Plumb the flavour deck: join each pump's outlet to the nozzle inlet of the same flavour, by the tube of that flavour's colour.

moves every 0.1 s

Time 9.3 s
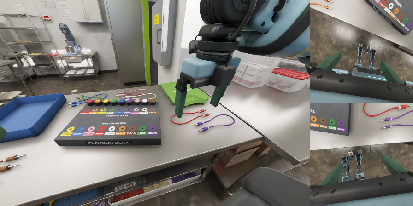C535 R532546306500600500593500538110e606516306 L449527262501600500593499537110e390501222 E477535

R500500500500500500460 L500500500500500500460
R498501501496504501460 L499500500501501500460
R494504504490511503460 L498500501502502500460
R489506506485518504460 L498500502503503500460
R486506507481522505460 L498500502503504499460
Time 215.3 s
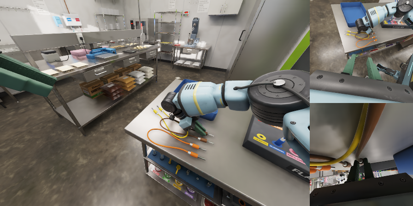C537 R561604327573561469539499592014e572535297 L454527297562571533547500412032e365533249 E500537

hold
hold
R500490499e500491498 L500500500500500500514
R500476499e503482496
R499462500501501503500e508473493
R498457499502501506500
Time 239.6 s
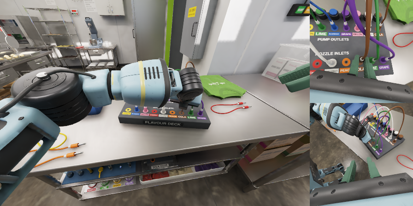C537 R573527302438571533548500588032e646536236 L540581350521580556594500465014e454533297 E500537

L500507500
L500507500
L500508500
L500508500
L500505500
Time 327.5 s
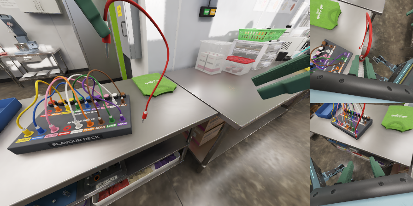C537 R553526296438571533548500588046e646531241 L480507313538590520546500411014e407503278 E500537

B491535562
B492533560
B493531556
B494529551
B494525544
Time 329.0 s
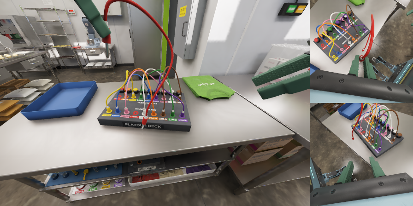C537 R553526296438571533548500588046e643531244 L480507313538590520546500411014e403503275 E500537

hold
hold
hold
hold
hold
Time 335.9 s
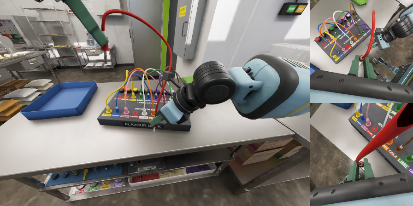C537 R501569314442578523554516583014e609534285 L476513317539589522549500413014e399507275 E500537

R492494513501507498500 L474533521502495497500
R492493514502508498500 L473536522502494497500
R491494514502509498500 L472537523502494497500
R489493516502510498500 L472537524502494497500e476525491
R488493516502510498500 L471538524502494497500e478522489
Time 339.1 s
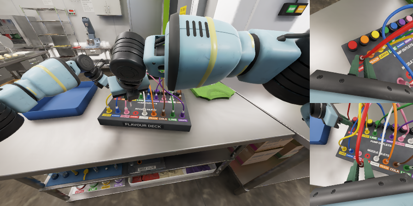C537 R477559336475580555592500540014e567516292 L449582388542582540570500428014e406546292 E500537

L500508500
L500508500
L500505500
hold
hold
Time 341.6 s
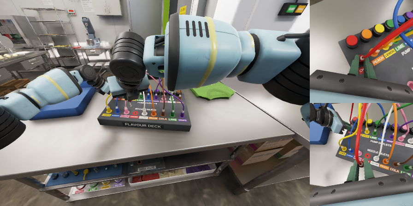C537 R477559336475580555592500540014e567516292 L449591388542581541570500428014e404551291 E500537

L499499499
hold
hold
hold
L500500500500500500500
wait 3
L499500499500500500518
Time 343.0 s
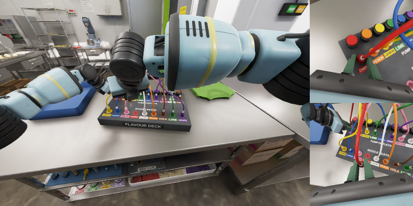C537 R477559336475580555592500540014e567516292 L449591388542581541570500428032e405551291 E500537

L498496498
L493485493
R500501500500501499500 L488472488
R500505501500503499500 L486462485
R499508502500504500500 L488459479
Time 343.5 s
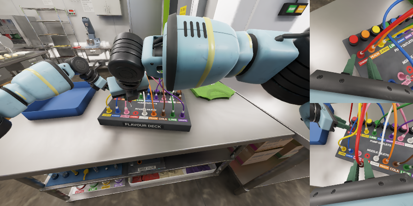C537 R477560337477580555592500539014e566516292 L445580384542581541570500428032e399546288 E500537

R500511503500505500500 L493458472e475480482
R500512503500506500500 L499462464500501499500
R499513503500507500500 L505468456500502499500
R499514504500507500500 L507474452
R500514506500507500500 L508476451500502499500
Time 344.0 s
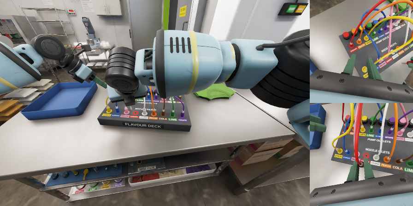C537 R477566338483580557596500529014e562518293 L444562366543581541569500427032e384539277 E500537

R500514508501507500500 L508477450500502499500e477491474
R500512509501505500500 L506476450500503499500
R501511509500504500500 L502474451501504498500
R501510509500503500500 L497474452501506497500
R500508510500502500500 L492473453501508496500
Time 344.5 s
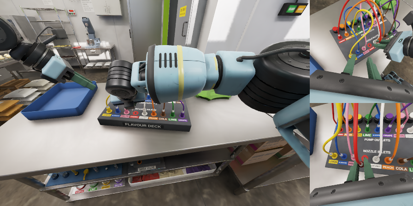C537 R477573343489580559598500518014e558522294 L446547336548579540564500423032e372536262 E500537

R500506510500502500500 L488471454502509496500e482498469
R501505509 L487472455502508496500e484498469
R501505508e497501500 L488473458502508496500e486501472
R501504508 L489475462502508497500e489502476
R501503507 L491479468502507497500e492499479
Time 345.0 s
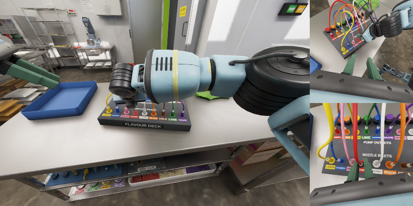C537 R477576348490580559599500517014e557524294 L440534315557574536553500415032e364536247 E500537

R501504506500501500500 L493483473501506497500e494501484
R500503506 L494486480501504498500
R500502505 L495490486501503499500
L498495493
hold
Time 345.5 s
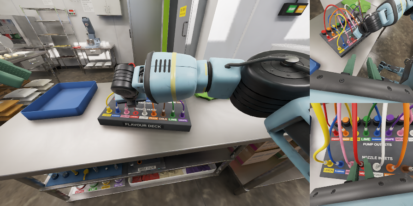C537 R478578351491580559599500516014e556525295 L436526303562571533546500411032e362536241 E500537

hold
hold
R500503499
R500507499
R500508499
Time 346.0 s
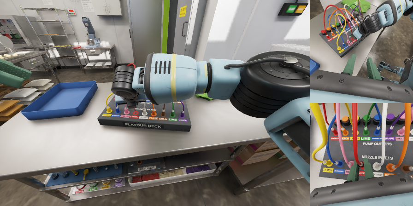C537 R478579351491580559599500516014e556526295 L436526303563571533546500411032e362536241 E500537

R500507500
R500507500
R500508500
R500508499
R500507499
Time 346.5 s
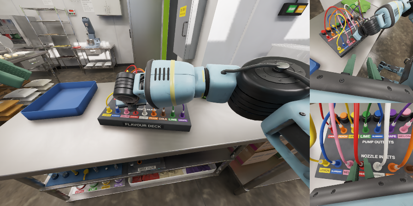C537 R478583351491580560599500516014e556528295 L436526303563571533546500411032e362536241 E500537

R499505499
hold
hold
R499506499
R499513499
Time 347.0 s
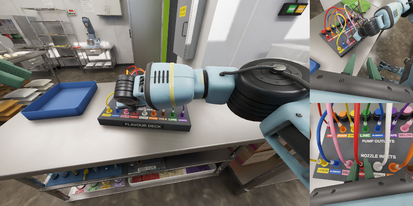C537 R478585351491580560599499515014e556529296 L436526303562571533546500411032e362536241 E500537

R499518499
R499522499
R499524499e499508501
R499529499
R499532499
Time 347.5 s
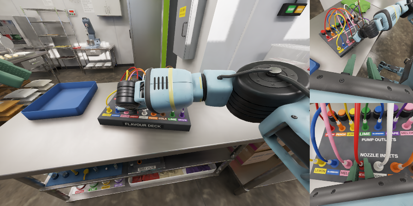C537 R478588352490578562599500515015e556531297 L436526303562571533546500411032e361536242 E500537

R499529499
R499525498
hold
hold
R499518499
R499510499
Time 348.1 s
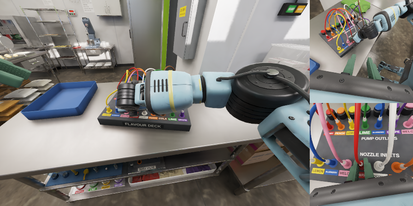C537 R478589351490578562599500515014e556531297 L436526303562571533546500411032e361536242 E500537

R499504499
R499499498
R499498498
hold
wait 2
R500500500500500500500
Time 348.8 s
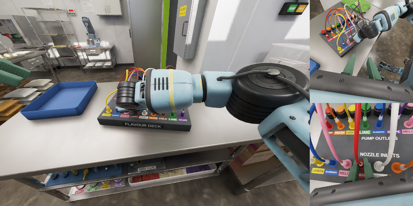C537 R478589351490579560599500516014e556531296 L436526303562571533546500411032e362536241 E500537

hold
hold
hold
R500500499500500500518
hold
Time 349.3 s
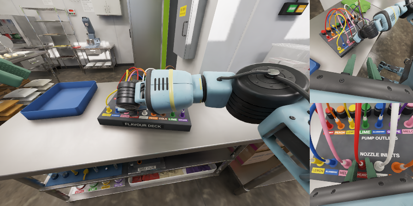C537 R478589351490579560599500516030e556531296 L436526303563571533546500411032e362536241 E500537

hold
R500500501
hold
hold
R500499499
R501490493499500499500
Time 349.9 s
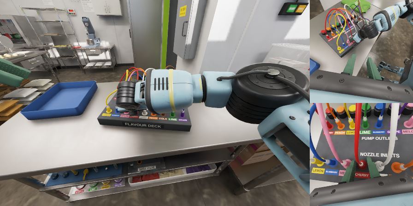C537 R478589351490579560599500516032e556531296 L436526303563571533546500411032e362536241 E500537

R502477486
R503466479499500500500
R504460475e510473493
R505457473e511471491
R506456472500499500500e512472490
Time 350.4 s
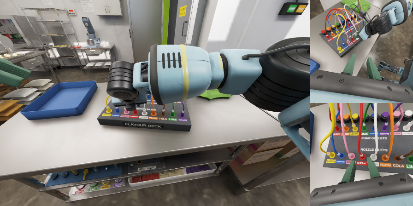C537 R479571339491580559599500516032e561519293 L436526303563571533546500411032e362536241 E500537

R514459472500496500500e521474490
R523463473501493501500
R532469476501489501500
R539476478501486501500
R543480479501485501500
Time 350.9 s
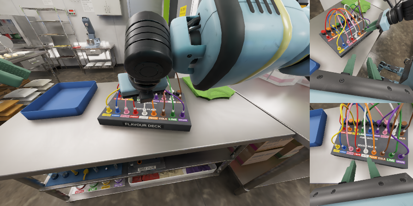C537 R491553326482579559596500529032e582510287 L436526303563571533546500411032e362536241 E500537

R544482480501485501500e561503482
R544482480501484501500e561506477
R544482479501484501500e559512475
R544482479501484501500e556514471
R544482480501484501500
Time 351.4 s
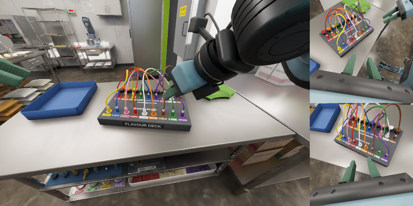C537 R517541313462576553582501558032e614514274 L436526303563571533546500411032e362536241 E500537

R544482480501484502500
R545482479501484502500
R544482480502484501500
R542483480501485501500
R538484482501486501500
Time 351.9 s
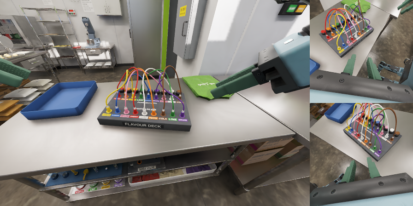C537 R541531302446573542561500579032e636526255 L436526303563571533546500411032e362536241 E500537

R534486485501488501500
R527489488500490501500e513508477
R520492491500493500500e509505483
R511495495500496500500
R504498498
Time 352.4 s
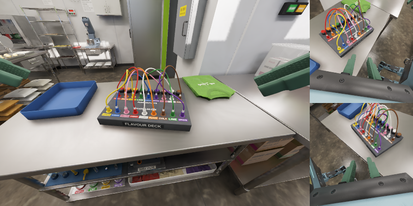C537 R554525296439572533548500588032e642530245 L436525303562571533546500411032e362536241 E500537

hold
hold
R500500500500500500540 L500500500500500500540
R500500500500500500540 L500500500500500500540
R500500501500500500540 L500500500500500500540
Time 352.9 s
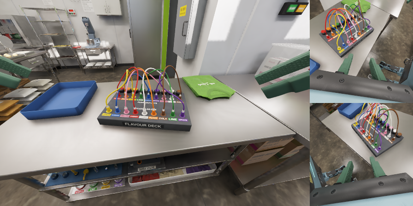C537 R554525295439572533547500588055e642530245 L436525303563571533546500411055e362536241 E500537

R500500501500500500540 L500500500500500500540
R500500500500500500540 L500500500500500500540
L500500500500500500527
hold
hold
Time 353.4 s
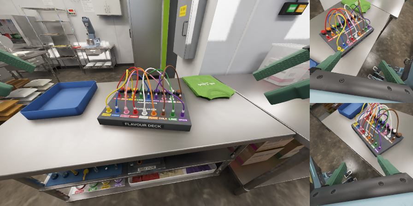C537 R554525295439572533547500588095e642530245 L436525303563571533546500411110e362536241 E500537

hold
hold
hold
hold
hold
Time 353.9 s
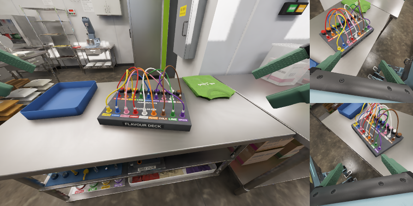C537 R554525295439572533547500588110e642530245 L436525303563571533546500411110e362536241 E500537

hold
hold
hold
hold
hold
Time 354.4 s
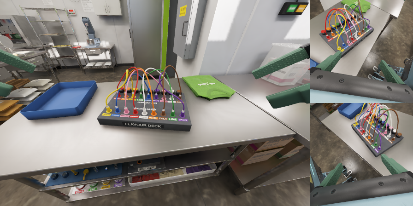C537 R554525295439572533547500588110e642530245 L436525303563571533546500411110e362536241 E500537

done
